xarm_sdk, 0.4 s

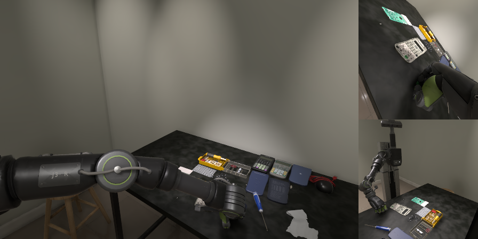R 573 -450 -1, 0 -5 -100, 94 35 -2, 5, tips 19 36 97, 21 65 96, 6 50 71, -12 46 64, -26 44 58. Camera 58 -644 567, 74 57 -35, 61 -79 0
arm.set_servo_cartesian([573.4, -450.4, -1.1, -179.0, 2.9, 110.6])
arm.set_gripper_position(53)
arm.move_thumb(18.6, 36.1, 97.1)
arm.move_index(21.3, 65.0, 96.5)
arm.move_middle(6.4, 50.1, 70.6)
arm.move_ring(-11.9, 46.2, 63.6)
arm.move_little(-26.0, 44.0, 58.1)

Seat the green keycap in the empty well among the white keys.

arm.set_servo_cartesian([573.0, -451.3, -1.5, -179.0, 2.9, 110.6])
arm.set_gripper_position(0)
arm.move_thumb(18.6, 42.4, 97.1)
arm.move_index(22.0, 57.5, 95.6)
arm.move_middle(6.4, 50.1, 70.3)
arm.move_ring(-11.9, 46.2, 63.7)
arm.move_little(-26.0, 44.0, 58.2)
